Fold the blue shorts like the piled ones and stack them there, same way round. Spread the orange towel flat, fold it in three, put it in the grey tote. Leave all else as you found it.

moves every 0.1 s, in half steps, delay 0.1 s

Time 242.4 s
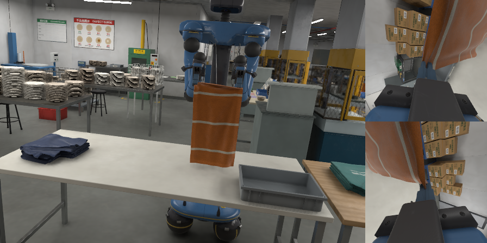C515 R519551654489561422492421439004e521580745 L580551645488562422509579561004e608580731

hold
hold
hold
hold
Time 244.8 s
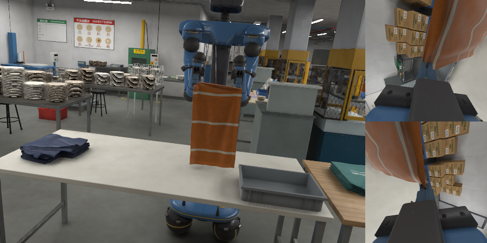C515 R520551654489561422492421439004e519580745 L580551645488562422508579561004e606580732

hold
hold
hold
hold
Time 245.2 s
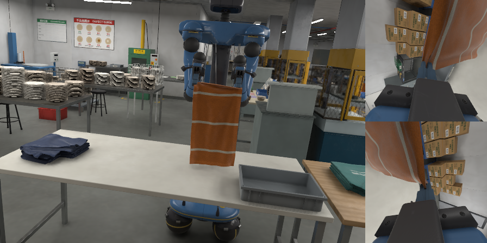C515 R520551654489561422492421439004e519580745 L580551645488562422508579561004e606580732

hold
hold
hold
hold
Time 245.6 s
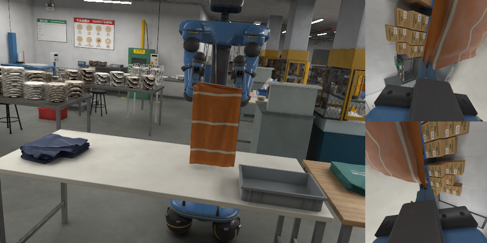C515 R520551654489561422492421439004e519580745 L580551645488562422508579561004e606580732

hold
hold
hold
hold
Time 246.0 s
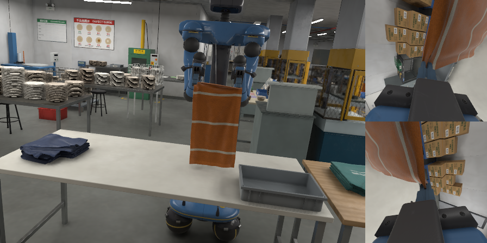C515 R520551654489561422492421439004e519580745 L580551645488562422508579561004e606580732

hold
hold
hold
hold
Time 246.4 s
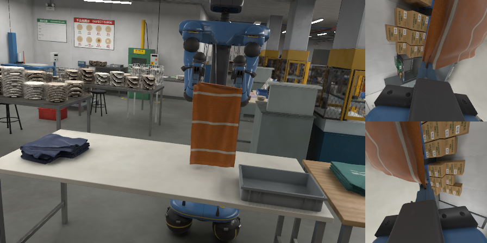C515 R520551654489561422492421439004e519580745 L580551645488562422508579561004e606580732

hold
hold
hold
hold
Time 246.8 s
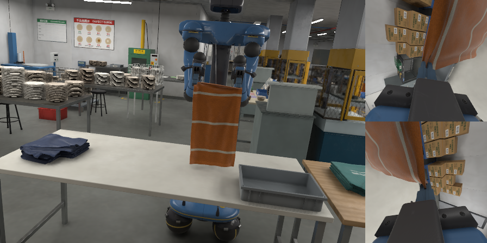C515 R520551654489561422492421439004e519580745 L580551645488562422508579561004e606580732

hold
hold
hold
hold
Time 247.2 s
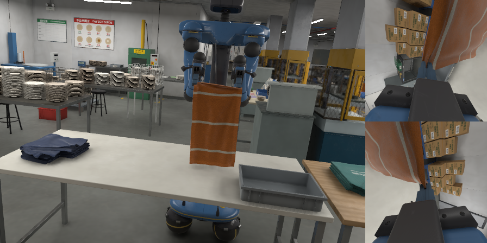C515 R520551654489561422492421439004e519580745 L580551645488562422508579561004e606580732

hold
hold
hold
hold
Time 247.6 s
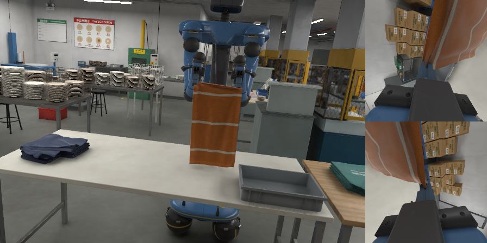C515 R520551654489561422492421439004e519580745 L580551645488562422508579561004e606580732

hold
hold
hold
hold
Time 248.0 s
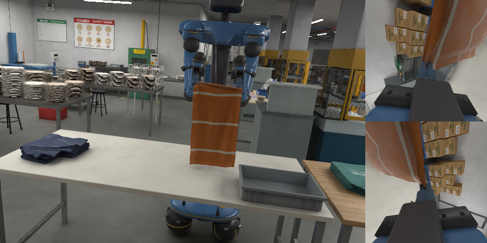C515 R520551654489561422492421439004e519580745 L580551645488562422508579561004e606580732

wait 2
R498500500
R498500498 L502500500
R497500496 L501500496498500500500
R499500494498500500500 L501500494
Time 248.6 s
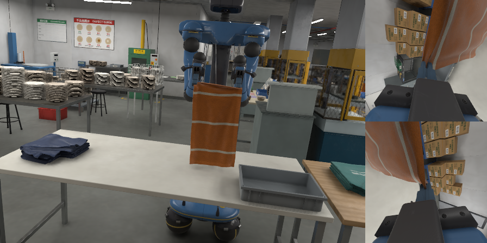C515 R520551653489561422492421439004e519580744 L580551644488561422508579561004e606580732

R499500492 L501500492
R497502492 L499500490
R496500488 L498500488
R496500486498500500500 L498500486498500500500
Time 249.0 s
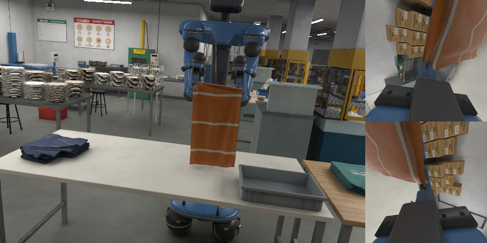C515 R519551651489561421492421440004e519580744 L580551643488561422508579561004e606580731

R496502484 L499502482
R497502482498500500500 L499502480498500500500
R497500478 L499502478496498501500
R497500476498500500500 L498502476
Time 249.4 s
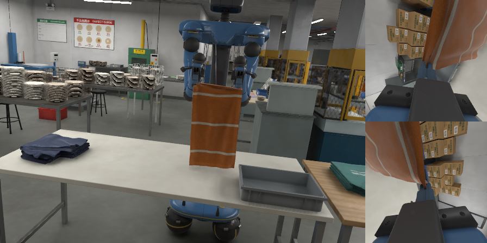C515 R519551647489560421492420441004e519579742 L579551639488560421508580560004e606579729

R494502475496500501500 L496500474
R494502473 L496500472498500500500
R494502471496500501500 L496502470496500501500
R493502469 L497502468496500501500
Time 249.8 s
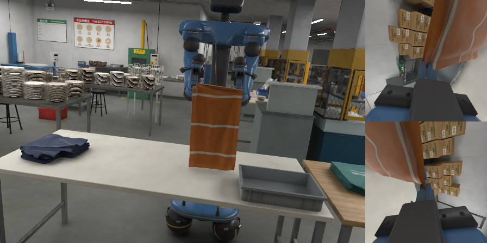C515 R518551641489559420492419442004e519578740 L578551633488559420508581559004e605578727

R495500466496500501500 L497500466496500501500
R495500464 L494500462496500499500
R494502462496500501500 L494502460496498499500
R494502458496500501500 L494502458494498501500
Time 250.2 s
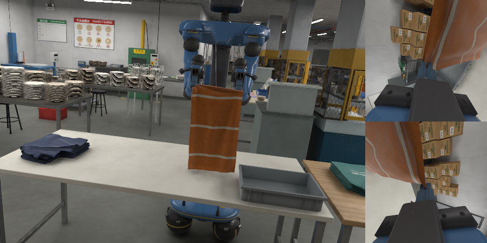C515 R517552633489557418492418444004e518577737 L577552625488557419508582556004e605577724

R492502457496500501500 L494502456
R491502455496500501500 L493502454496500501500
R493502453494500501500 L495502452494500501500
R493502451494500501500 L495502450494500501500
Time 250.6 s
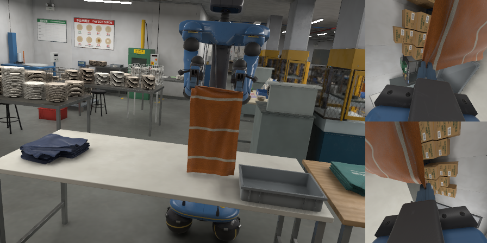C515 R515552623488554417493416446004e518574732 L575552615488555417508584554004e604574719

R493502451494500501500 L493502451494500501500
R493502451 L493502451494500501500
R491502453496500501500 L493502453
R491502455494502501500 L493502454496500501500
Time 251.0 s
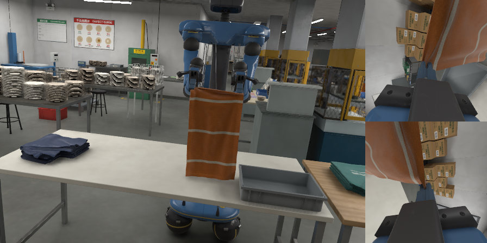C515 R514553612488552415493414449003e517571727 L574553603487552415507586551004e603571714

R494502456 L494502456494500501500
R494502458496500501500 L494500458
R494502462496500501500 L494500462496498501500
R495500464496500501500 L495500464496500501500
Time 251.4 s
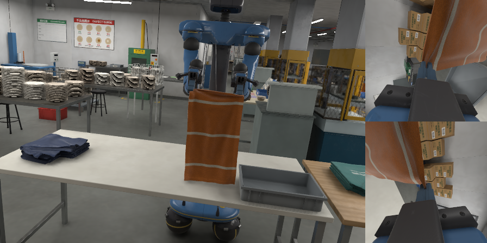C515 R512553602487549414493413451003e517567722 L572553594487549414507587549004e602567709

R493502467496500501500 L495502466496500501500
R495500466496500501500 L495500468496500501500
R496500470496500501500 L496500470496500501500
R496500472 L496498472496500501500
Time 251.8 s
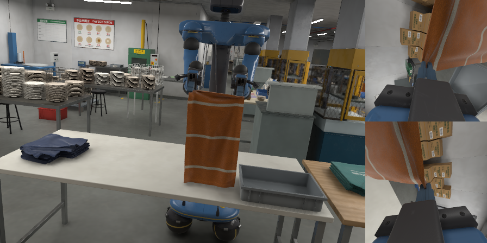C515 R511554595487547413494412453003e516563718 L571554586487547413507588547004e601563705

R497502476498500500500 L497500476
R497498478496500501500 L497500478496500501500
R497500480 L497500480
R497500480 L499500480
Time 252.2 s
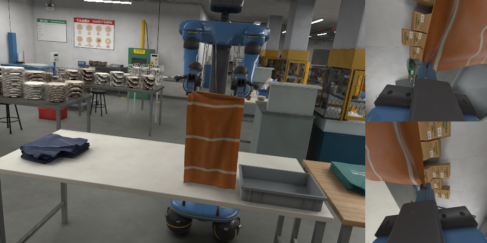C515 R511554589487545412494411455003e516560714 L570554580487545412506589545004e601560702

R497498482498500500500 L499498482498498500500
R496500486 L498498486
R496498488498500500500 L496500488498500500500
R499496490 L499498490
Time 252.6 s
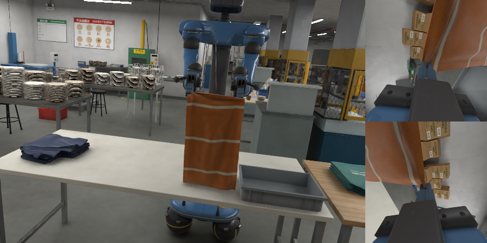C515 R510554585487545412494411456003e516557712 L569554576487545412506589544004e600557699

R499500494498500500500 L501498492498500500500
R499500496 L499498494
R499498496 L500500498498500500500
L500498500
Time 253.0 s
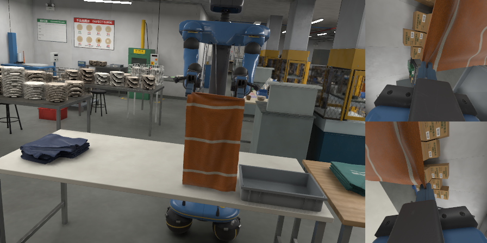C515 R510554583487544411494410456003e516556711 L569554574487544411506590544004e600556698

L500498500
hold
hold
hold
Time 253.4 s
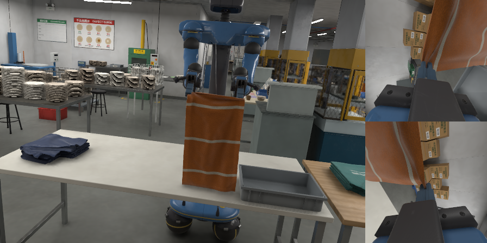C515 R510554583487544411494410456003e516556710 L569554574487544411506590543004e600556698

hold
hold
hold
R498498502
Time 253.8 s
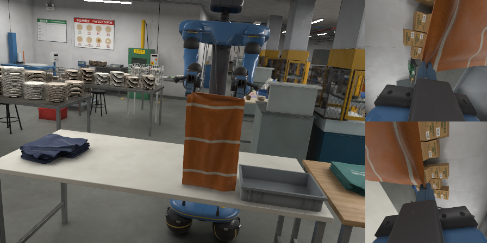C515 R510554583487544411494410456003e516556710 L569554574487544411506590543004e600556698

hold
hold
hold
hold
hold
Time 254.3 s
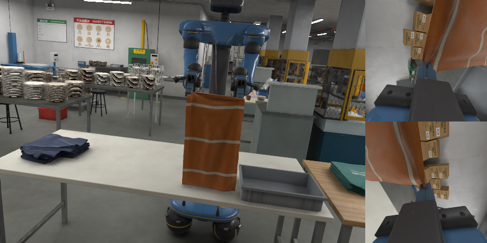C515 R509554583487544411494410456003e516556711 L569554574487544411506590543004e600556698

hold
hold
R501502504 L503502504
R501504508500500498500 L501504508
R500510514502500498500 L502508514502500500500
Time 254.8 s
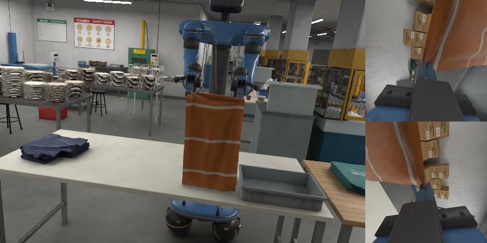C515 R510554583487544411494410456003e516556711 L569555574487544411506590543004e600556698

R499514520502500500500 L501512520504500499500
R502518528504500499500 L502518528504500499500
R503522536506500499500 L503524536506498497500
R504528542506500499500 L504526542506498497500
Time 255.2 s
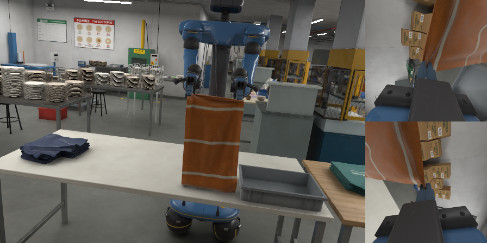C515 R510558587487546412493411454003e516559714 L569558579487546412506589546004e600559701

R505530548508500499500 L507528547506500499500
R506528554508500499500 L508528553508500499500
R508526555508500499500 L508526555508500499500
R508526555508500499500 L508526555508500499500
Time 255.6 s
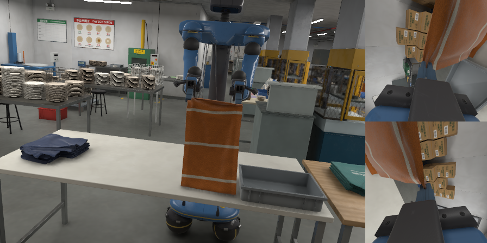C515 R511564598488551415492414449003e516566721 L570564589488551415508586551004e602566708

R508526555508500499500 L508526555508500499500
R508528555508500499500 L508528555508500499500
R508530553508500499500 L508530553508500499500
R507532549508500499500 L508532551508500499500
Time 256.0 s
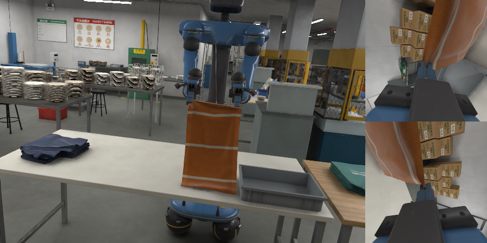C515 R513571612488557419492418444003e517574732 L572571603488557418508582556004e604574719

R507534549508500499500 L507534549508500499500
R507538549508500499500 L507538547508500499500
R507540547506500499500 L507540547508498499500
R507540547506500499500 L509540547508498499500
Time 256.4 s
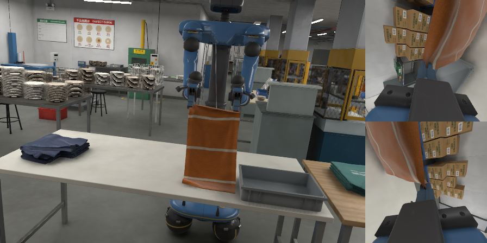C515 R515578621489561422491421440003e517578739 L574578612488560421509580560004e606578726

R507540547508500499500 L509540547508500499500
R507542547508500499500 L507542547508500499500
R507542546508500499500 L507542546508500499500
R507540546508500499500 L509542545508500499500
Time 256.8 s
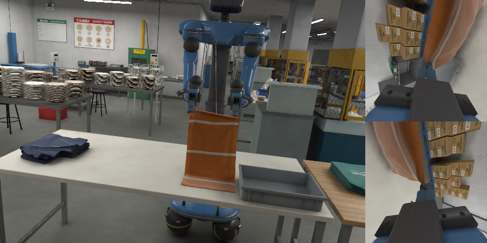C515 R516587632489565425491424436003e517582749 L575587623489565425509576564004e609582735

R505540546508500499500 L507542546508500499500
R505542546508500499500 L507542546508500499500
R507542546508500499500 L507540546508500499500
R507542546508500499500 L507542546508500499500
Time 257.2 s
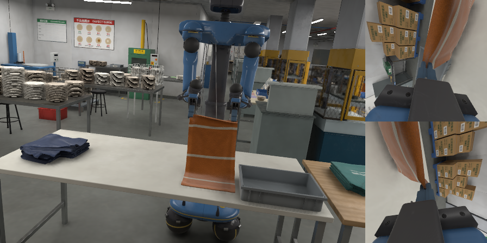C515 R517597642490569429490428431003e516585758 L577596633489569428510572568004e612585744

R507542546508500499500 L509542545508500499500
R507542546508500499500 L509542545508500497500
R507542546506500499500 L507542546508500497500
R506542544506502499500 L507542546508500499500
